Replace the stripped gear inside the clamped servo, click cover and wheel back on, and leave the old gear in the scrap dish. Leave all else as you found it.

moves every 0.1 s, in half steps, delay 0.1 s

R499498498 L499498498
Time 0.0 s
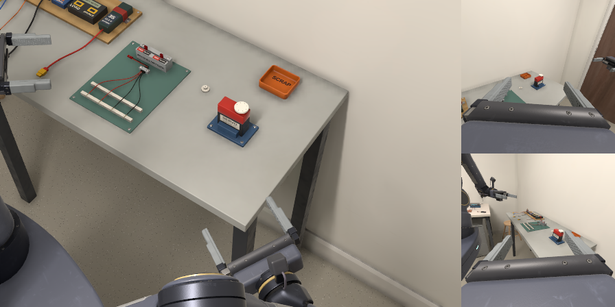C554 R510739393458507591589481542110e498669318 L420731475599507515515501401110e364656432

R498510510494498501500 L506506513498506501500
R500526527485494501500 L519518533495516503500
R501542548475490503500 L532530551495524507500
R506554562469490504500 L548540557494528510500
R508558570467492501500 L561544557493528512500
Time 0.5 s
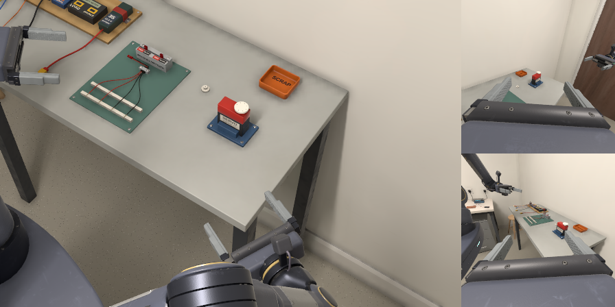C554 R511749404451524584585493551110e502671324 L429739486599513495496496400110e361663446

R510560580465496497500 L570546552495528516500
R511556586466500494500 L575544539499524516500
R513548590471504494460 L579544530501522515500
R513540594474508493460 L583542524502522517500
R513534598478510491460 L589542519503522519460
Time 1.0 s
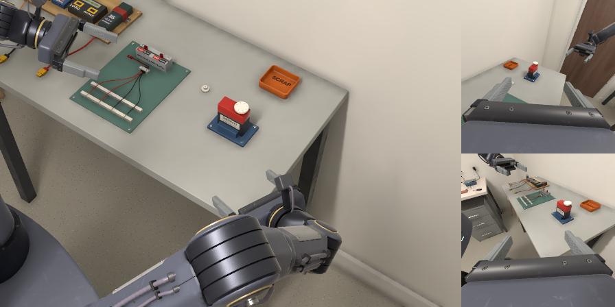C554 R514762427454547575586503551103e506676343 L449750496593526474475493403110e368676466

R510524598485514492460 L589538510506520517460
R509516600489518492467 L590536502507518514460
R508508603492520493500 L592532497508518516500
R505502606495520494500 L594530492510518515500
R503494606500522496500 L595528485512516514460
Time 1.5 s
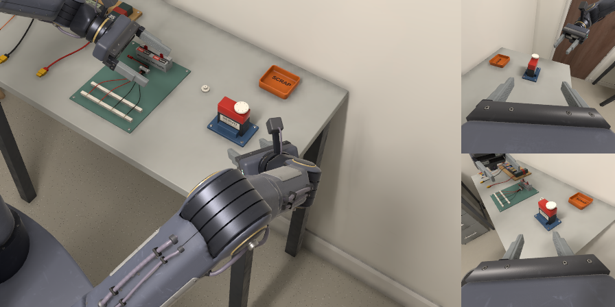C554 R516767456468558575593502537056e503680362 L474760497581542460459493409084e386685476

R498486606505524497500 L594526478512516512472
R498484590506522499500 L593522472512516512500
R496484569506518499500 L595520467515516513500
R498488537504512500500 L578516468513514509500
R497492513 L559510471510510506500
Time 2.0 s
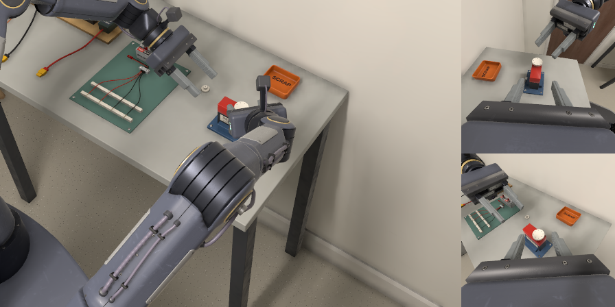C554 R515764477482556581598500521056e499684373 L499766490569555454446498416056e407691476

R498496501 L534504483506504504500
R501498497502500499500 L512500492
L501500497
R498498496
hold
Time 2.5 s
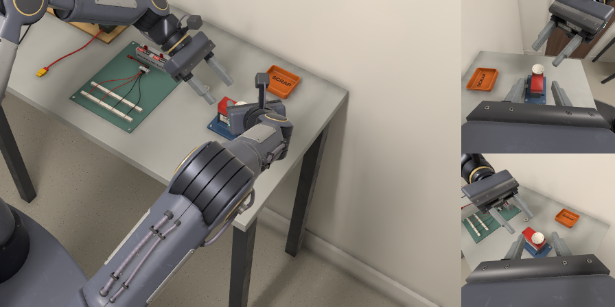C554 R515764478483555582598500520056e499684372 L504767488568558454444500417056e411692475

hold
hold
R498498496 L496496497
hold
L498496496
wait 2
R496510506500500500488 L509516491502500499490
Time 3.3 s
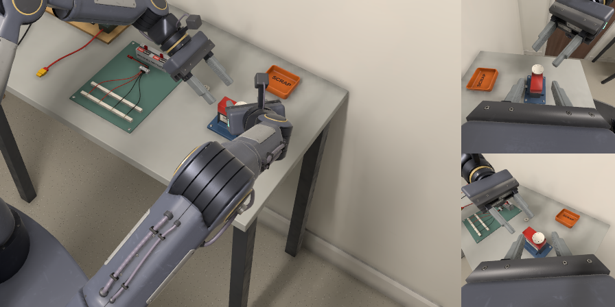C554 R515764478483555582598500521056e499684372 L504767488568558454444500417056e410692475

R495522516 L522534485
R494528521500498500500 L525542483
R495524518 L524536486
R495518512 L514522488500500500500
R496510506 L509512491
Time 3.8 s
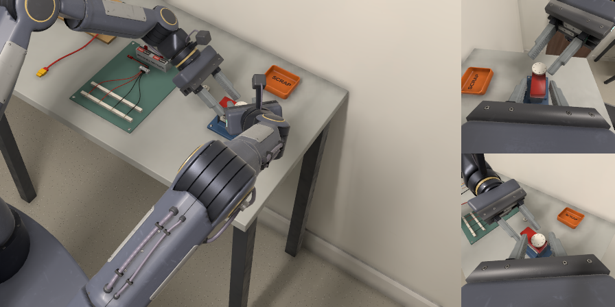C554 R514770483482555581598500521044e500689377 L509776485568558454444500417046e415698477

R498504501 L505504496
hold
hold
R499498498500500500460 L497498499500500500460
R499498498500500500460 L497498499500500500460
R499498498500500500460 L499498498500500500460
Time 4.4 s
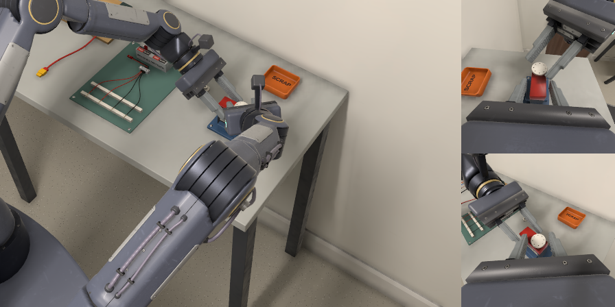C554 R514771483482555581598500521044e500690378 L510777485568557454444500417046e416698477

hold
hold
R498498496500500500469 L499498498500500500465
L499498498
hold
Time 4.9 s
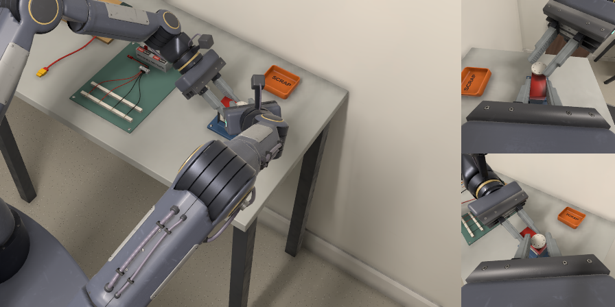C554 R514771483482555581598500521030e500690378 L510777485568557454444500417029e416698477

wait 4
L499504498
L499512498
R499500498 L499518498
R499498498 L499524498
R499488498 L499526498
R499476498
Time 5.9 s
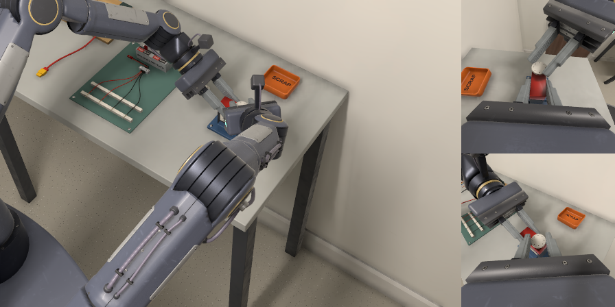C554 R514771483483556581598500521030e500690378 L510777485568557454444500417029e416699477

R499464498
R499452494 L499524498
R505474473 L499514498
R510488457 L499502498
R518494431e513476454 L499488498
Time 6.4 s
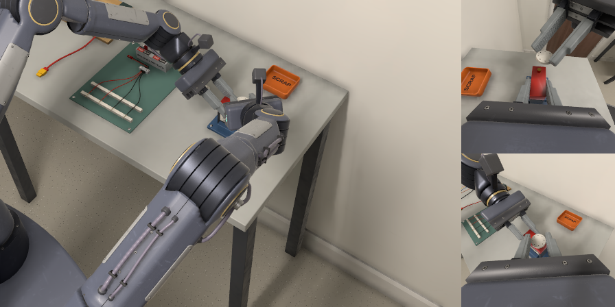C554 R515764478482555581598500521030e499684373 L510777485568557454444500417029e416699477

R519498412e517474443 L499476498
R520504405e521478438 L499464498
R519516406e524488444 L499456498
R516546428 L498468496
R510572453 L498472496
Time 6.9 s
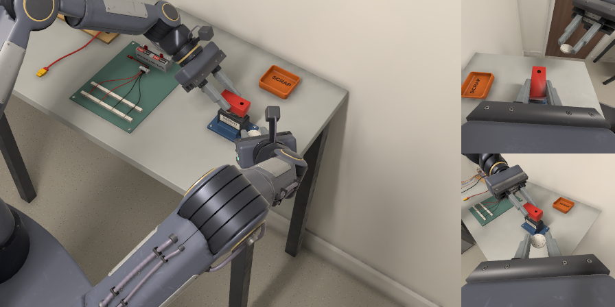C554 R521771454482555581598500521030e505681358 L510769485568558454444500417029e415694475

R505586478 L491474482
R502588490 L482474462
R498572496 L471484436
R499548498 L462500418
R499522498 L463530420
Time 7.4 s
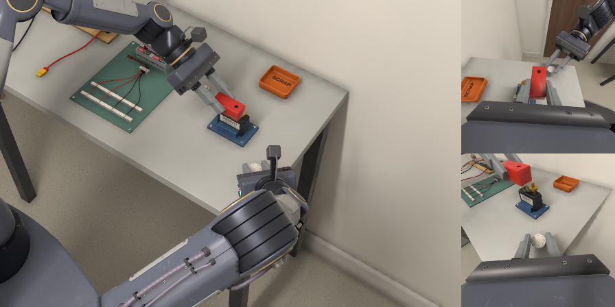C554 R521789452482555581598500521030e515694359 L504766470568557454444500417029e408685471

L472558438
R499500498 L482582462
L490588485
L496574495
L499554498
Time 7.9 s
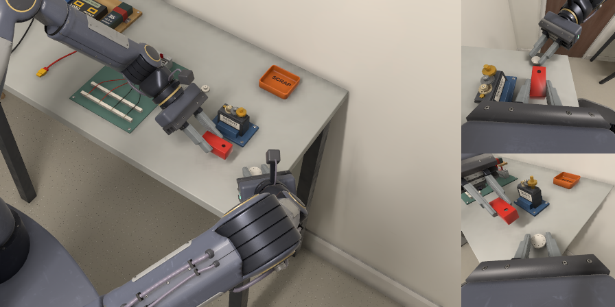C554 R521790452482555581598500521030e515695359 L500787463568557454444500417029e409694477

R497498499 L500532500
L499518498
L497508499
hold
hold
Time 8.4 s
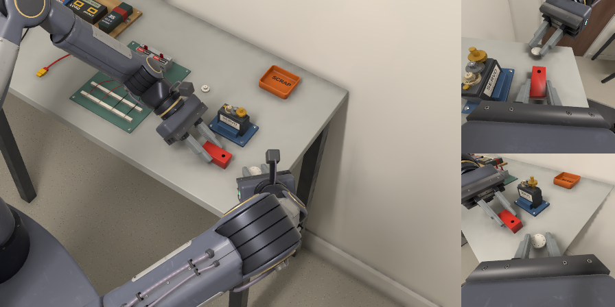C554 R521790453482555581598500521030e515695359 L500790463568557454444500417029e410698479

hold
L499498498500500500515
hold
hold
R499498498
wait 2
L499486498500498500500
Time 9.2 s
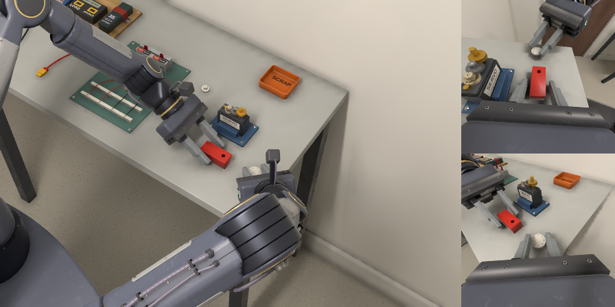C554 R521789453482555581598500521030e515695359 L500790463568557454444500417044e410698479

L500462500500496500500
L500436500502494499500
L502414504502492499500
L514412515500490500478
L534428537500488500500
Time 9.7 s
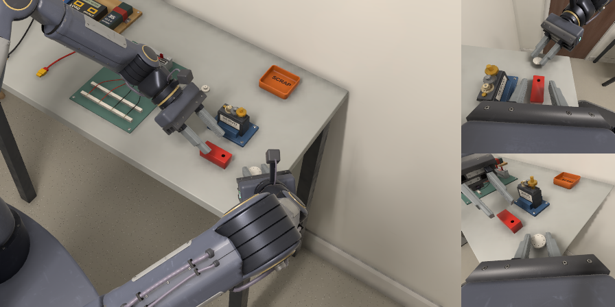C554 R521789452482555581598500521030e515695359 L502773465571557459450500414044e406685473

L551454555500488500500
L562478568500488500500
L556502559500490500500
L535520539500492500500
L516524519
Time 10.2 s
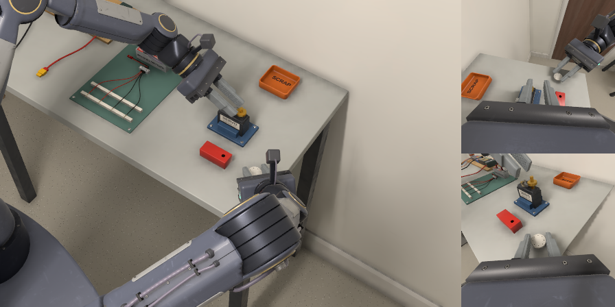C554 R521790453482555581598500521030e515695359 L515768479574558465457500410022e415689472

L505518506
L500510500502498499500
hold
hold
hold
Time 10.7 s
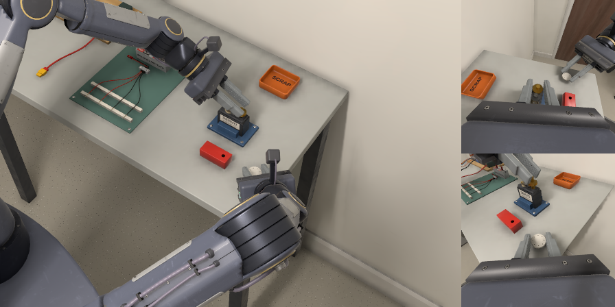C554 R521789452482555581598500521030e515695359 L516772481575558467459500409022e416691473

L499500498500500500478
hold
hold
hold
hold
hold
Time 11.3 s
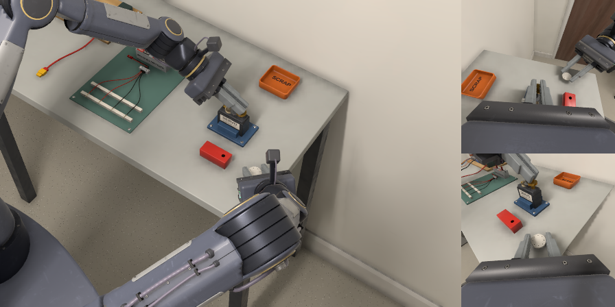C554 R521790453482555581598500521030e515695359 L516772481575558467459500409006e416691473

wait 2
L499488498
L497478499
L497472499
L496472497
L482476495
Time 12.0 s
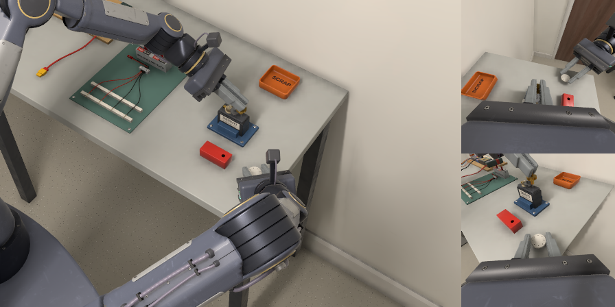C554 R521789452482555581598500521030e515695359 L516768481575558467459500409006e415688471

L462478492
L438486488
L419498484
L417522485
L429546486
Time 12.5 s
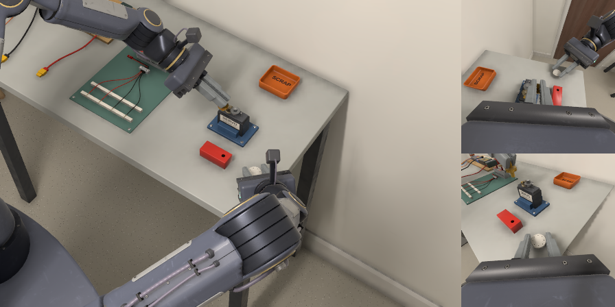C554 R521789452482555581598500521030e515695359 L499767478575558467460501409006e402682471

L458568492e479538535
L482580495e498556541
L494572496e510554535
L499548498500500500500
L499528498
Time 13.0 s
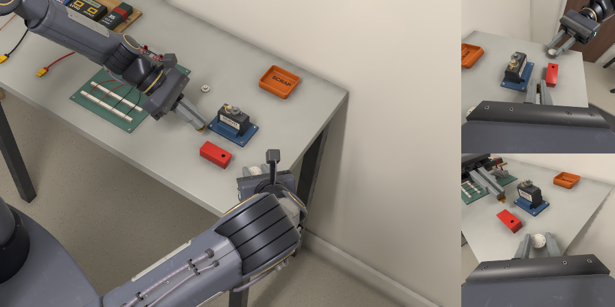C554 R521789453482555581598500521030e515695359 L493784477575558467459500409006e400692479

L499516498
L499506498
hold
hold
L499500498500500500514
hold
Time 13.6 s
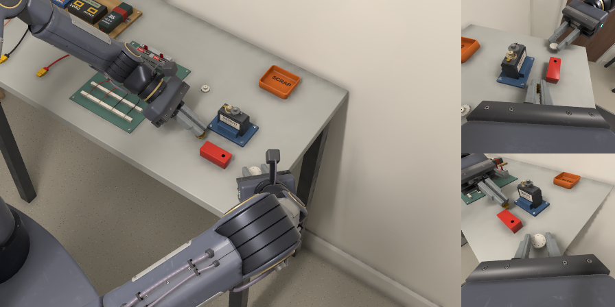C554 R521789453482555581598500521030e515695359 L493787477575558467459500409006e400694480

hold
L499498498
hold
hold
L499484498
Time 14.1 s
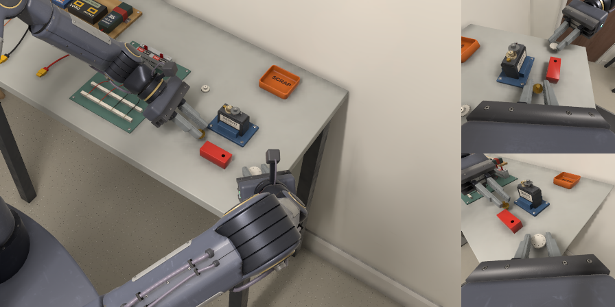C554 R521790453482555581598500521030e515695359 L493787477575558467459500409020e400694480

L499460498
L510436502
L528422506
L552432515
L579462524
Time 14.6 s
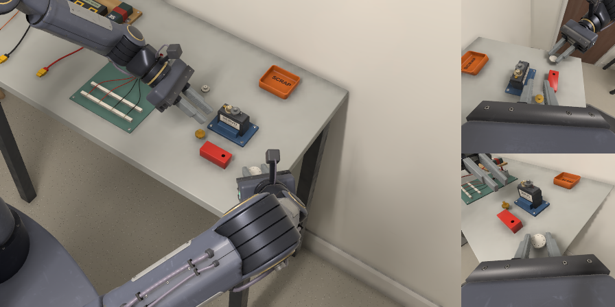C554 R521789452482555581598500521030e515695359 L502771480575558467459500409020e403685474

L579494524
L559512516
L529516508
L508512503
L500508500
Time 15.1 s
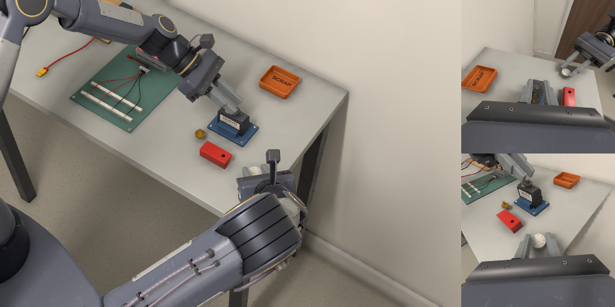C554 R521789453482555581598500521030e515695359 L513773483574558466459500409020e413692474

hold
L499500498
hold
hold
L499498498500500500480
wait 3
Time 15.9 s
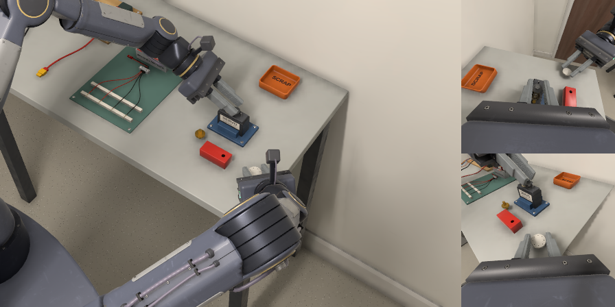C554 R521789453482555581598500521030e515695359 L513774483575558467459500409018e413692474

hold
hold
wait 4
L497488499
L497478499
L499474498
